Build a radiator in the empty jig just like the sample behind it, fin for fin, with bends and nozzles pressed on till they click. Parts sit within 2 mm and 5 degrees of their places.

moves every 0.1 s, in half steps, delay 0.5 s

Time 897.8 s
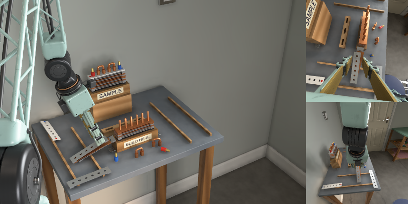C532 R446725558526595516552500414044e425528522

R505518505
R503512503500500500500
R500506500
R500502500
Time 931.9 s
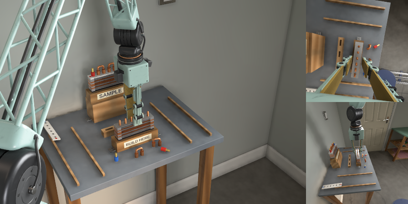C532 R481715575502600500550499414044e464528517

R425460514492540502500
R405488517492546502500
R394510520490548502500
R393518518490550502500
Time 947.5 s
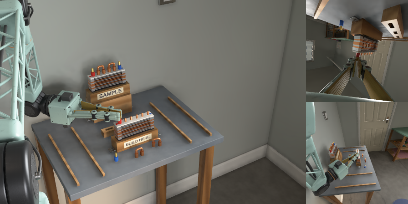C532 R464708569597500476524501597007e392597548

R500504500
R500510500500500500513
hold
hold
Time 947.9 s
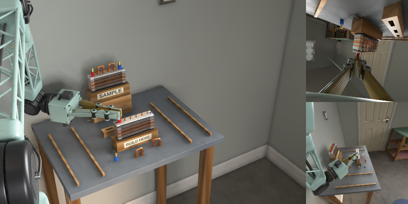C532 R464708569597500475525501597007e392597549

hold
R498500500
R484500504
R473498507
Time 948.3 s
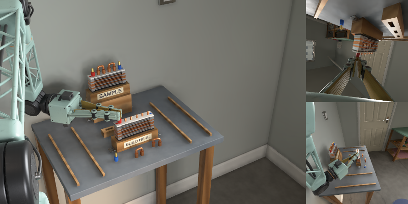C532 R464709569597500474526501597010e392599549

R472488505
R484474500500500502500
R503466487496504509500
R521468474492510518500
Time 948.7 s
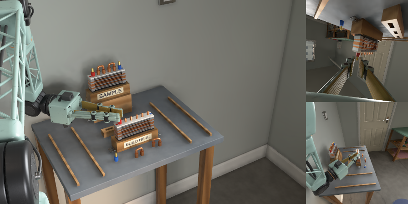C532 R464709569597500474526501597020e392599549

R531476466488518534500
R529484460483524549500
R523492457483526558500
R518502455486528563500
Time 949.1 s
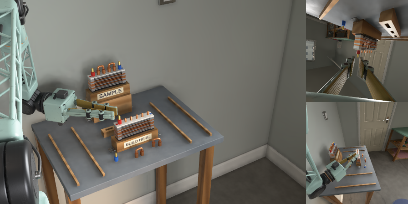C532 R459705569597501475525501597020e389593547

R512514458491526566500
R507522461498524568500
R500530467504524569500
R497534472511522569500
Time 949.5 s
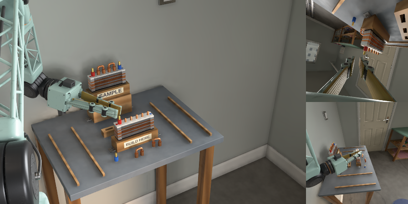C532 R465700561590523462534520592020e401572543

R497540480520518567500
R494542485532518564500
R496546491541516558500
R497546495548514552500
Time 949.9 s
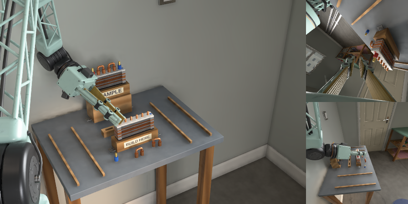C532 R467704552564556448533542585020e420553537

R497542497551512539500
R500538500552510527500
R500534500547508517500
R502532500540508511500
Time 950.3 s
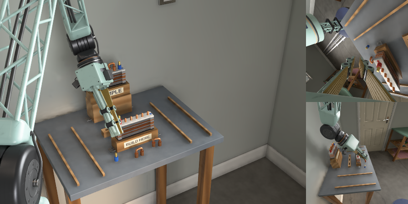C532 R466713548527584453524541588020e441537528

R502524501528506506500
R502516501
R500510500
hold
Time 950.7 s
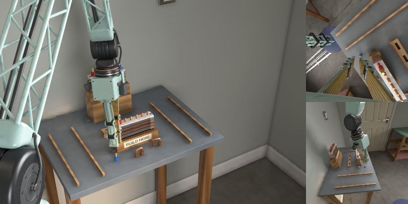C532 R465723547504599484522515596020e455528519

hold
R500500500
hold
R500506500
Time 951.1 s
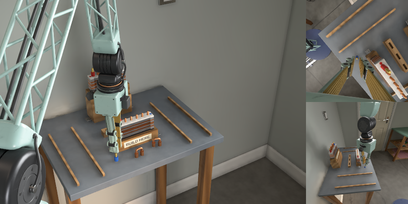C532 R465727547500600500525500597020e459529519

R502518500
R502528500
R500532500
R500526500
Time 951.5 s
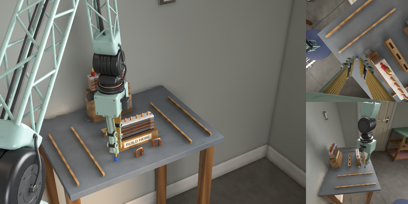C532 R465728547500600500525500597020e459529519

R500516500
R500508498
hold
hold
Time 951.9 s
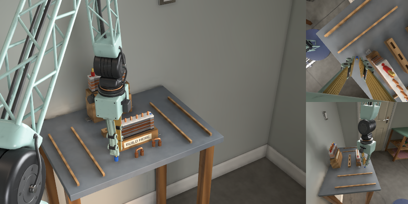C532 R465732547500600499525501597020e460533522

hold
R500500500500500500480
hold
hold
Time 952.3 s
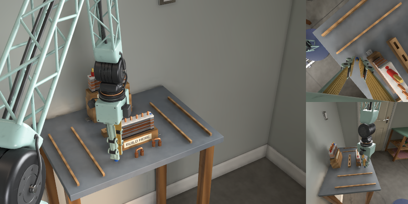C532 R465735547500600500525500597020e460535523

hold
hold
hold
R500492500
R500476500
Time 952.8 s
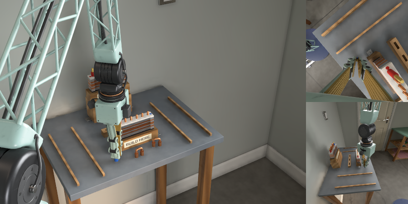C532 R465735547500600500525500597007e460535523

R503450503500496500500
R509422510500492500500
R518404522498490500500
R529404536498488500500
R541416552498488500500
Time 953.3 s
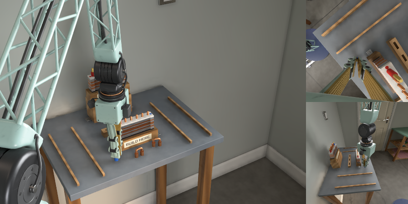C532 R465733547500600500525500597007e460533522

R552430563498488500500
R559442574500486500500
R564454579500486500500
R567466583502486500500
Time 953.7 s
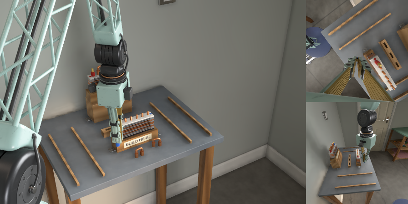C532 R469714551500600501518499598007e459519511

R567478583501488498500
R559490572503490497500
R543508551503492497500
R525518529
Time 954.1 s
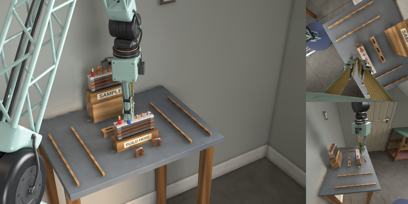C532 R481701566499600499508501600007e464516507

R509518512
R503512503
R500504500
hold
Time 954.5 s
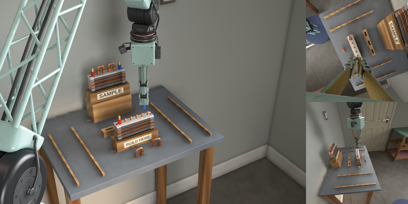C532 R493698581499600498500502600007e470523511

hold
hold
R502512501
R502522500500500502500
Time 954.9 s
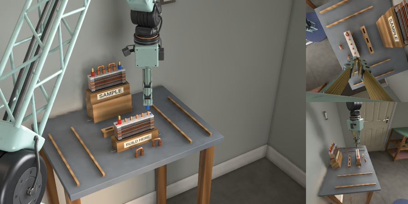C532 R494701582500600500499500600007e470524512

R502530500
R500526500
R500524500
R500522500
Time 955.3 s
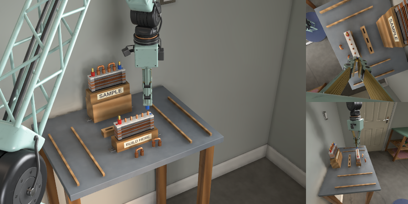C532 R494701582500600500499500600007e470525512

R500520500
R500524500
R500524500
hold
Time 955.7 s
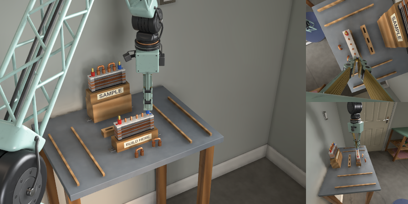C532 R494707582499600500499500600007e472528515

R500510500
R500502500
R500492500
R500484500
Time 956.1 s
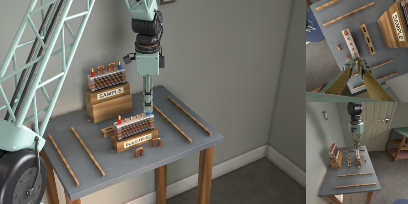C532 R494708582499600500499500600007e472529516

R500486500
hold
hold
hold
R500502500
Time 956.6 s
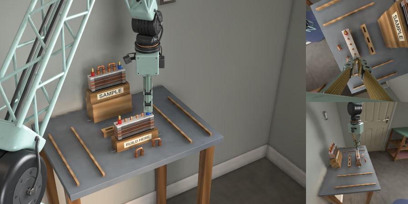C532 R494707582499600500499500600007e472528515

R500506500
R500510500
R500510500500500500511
hold
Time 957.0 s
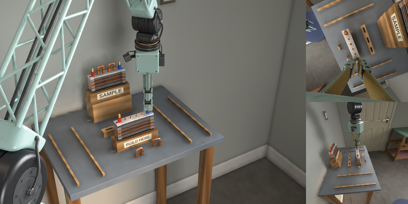C532 R494706582499600500499500600007e472528514

hold
hold
R500498500
R500484500
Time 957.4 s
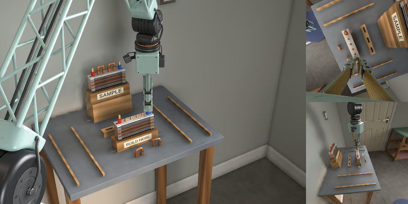C532 R494708582499600500499500600008e472529515

R499470496500498500500
R496468483500492500500
R489478464500484500503
R484506440500472500503
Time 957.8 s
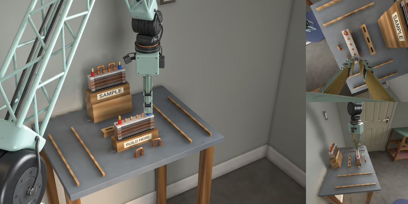C532 R494708582499600500499500600018e472529515

R480536425500464500503
R478558419498460500500
R479564423498460500500
R482568432498462499500
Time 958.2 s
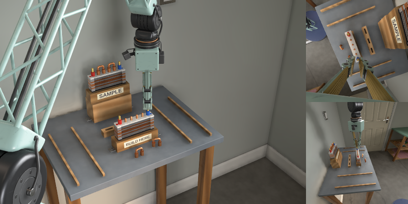C532 R493702578499600501493499600018e471523511

R484570444498466499500
R490558465498476500500
R496540483498488500500
R499524496
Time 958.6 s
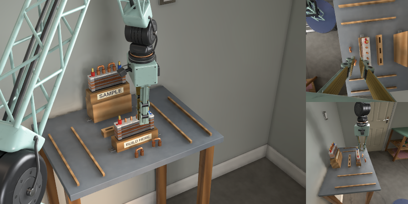C532 R489713562500600501465499594021e471523510

R500514500498498500500
hold
R500502500
hold
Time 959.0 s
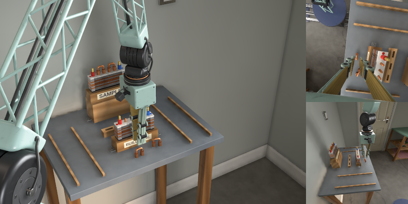C532 R486725554500600501448499585021e473530515

hold
R500514500500504500500
R498528499
R498534500500504500500
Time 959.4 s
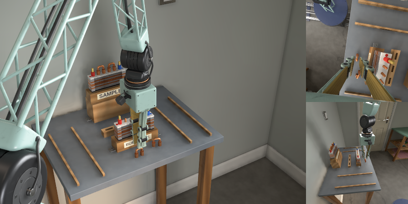C532 R486727554500600500447500585021e474531517

R500530500
R500522500
R500514500
hold
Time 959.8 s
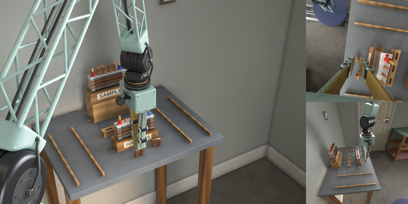C532 R486730553500600500449500586021e474534518

hold
hold
R500500500502500500479
hold
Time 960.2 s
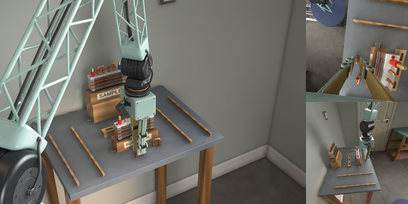C532 R486735554500600500450500586021e475538521

hold
hold
hold
hold
R500498500
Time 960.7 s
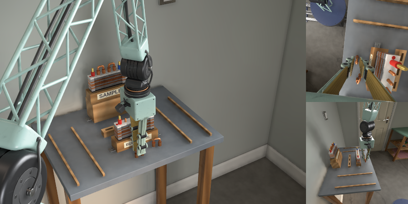C532 R486735553500600500450500586021e475538521

R500486500
R500468502
R499440506
R499420513498500500500
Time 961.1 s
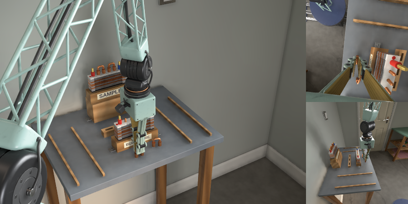C532 R486735553500600501450499586007e475538521

R500410527
R502412541
R501418553
R499426564
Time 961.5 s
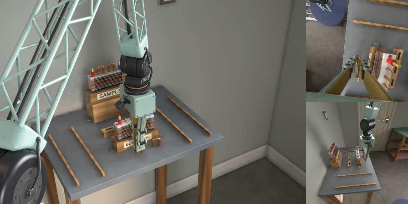C532 R486728554500600501450499586007e474532517

R499438572
R501452572
R501480555
R500504533
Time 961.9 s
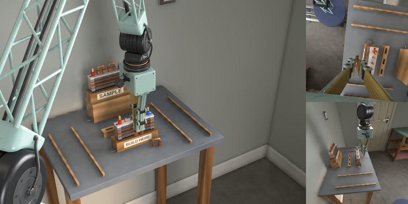C532 R486709562500600500450500586007e469520509

R499514515
R499508504
hold
R500502500
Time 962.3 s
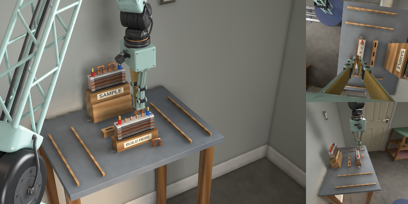C532 R486698576500600499450501586007e466519509

hold
hold
R500512500
R500522500501498498500
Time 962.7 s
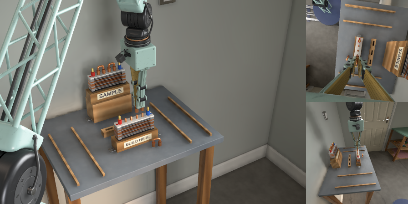C532 R486700578500600500450500586007e466521510

R500528502
R498526500
R498526500
R500524498
R500518498
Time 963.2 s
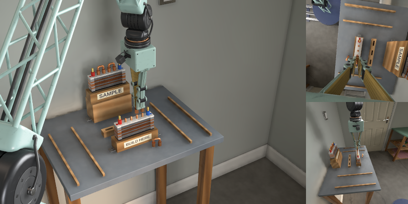C532 R486703578500600500449500586007e466522512

R500524500
R500526498
R500522498
R500512498
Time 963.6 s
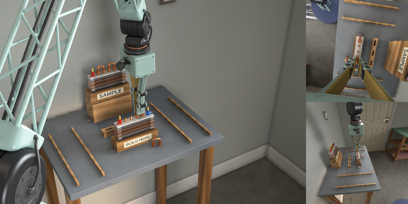C532 R486707578501600501449500586007e466525514

R500502498
R500494498
R500486500
R500486500
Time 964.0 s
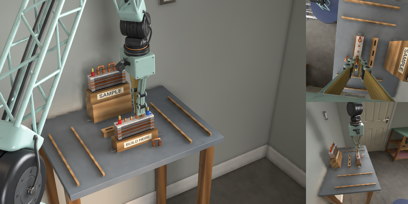C532 R486708578501600501449499586007e467526514

hold
hold
hold
hold
R500502500
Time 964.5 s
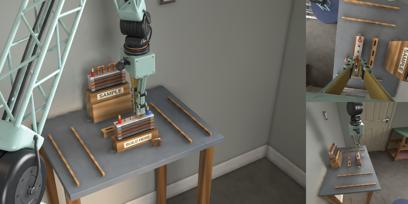C532 R486706578501600501449500586007e466524513

R500506500
R500510500
R500510500500500500511
hold
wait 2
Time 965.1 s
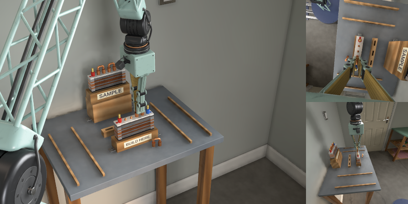C532 R486706578501600501449500586007e466524514

hold
hold
R500498500
R500484500
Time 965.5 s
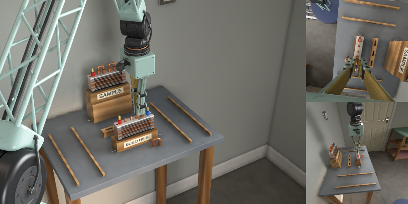C532 R486708578501600501449500586011e466525514

R502468501500502500500
R517456504500506500497
R534458504498512500500
R556484493499518502500
R567516480499522502500
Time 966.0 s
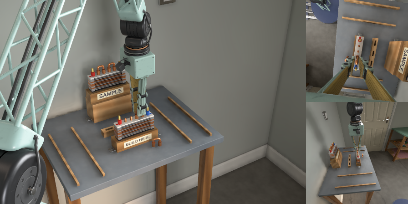C532 R486707578501600501449500586018e466524513

R558554467500526500500
R538580462500530500500
R519594467500528500500
R511592477500524498500
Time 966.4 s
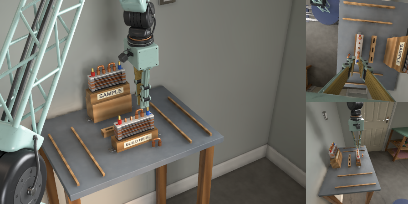C532 R493699578501600501456500590015e469521509

R501572487500516498500
R499548496500510498500
R500526500
R500514500
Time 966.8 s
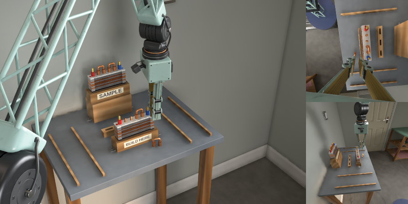C532 R502714571499600500476500597015e479530513

hold
hold
hold
R498514500
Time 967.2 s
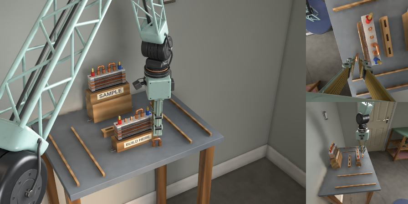C532 R503726569500600499485501599015e482538518

R500528500
R500536500
R500532498502500500500
R500522500
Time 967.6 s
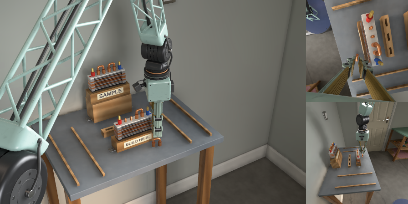C532 R503727569500600500484500599015e482538518

R500512500
R500504500
hold
R500500500500500500485
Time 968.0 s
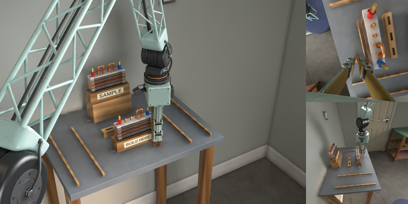C532 R503733569500600500484500599015e483543521

hold
hold
hold
hold
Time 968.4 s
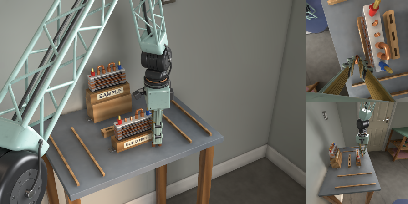C532 R503735569500600500484500599015e483544522

hold
R500498500
R500484500
R498466499500498500500
R489438497500492500500
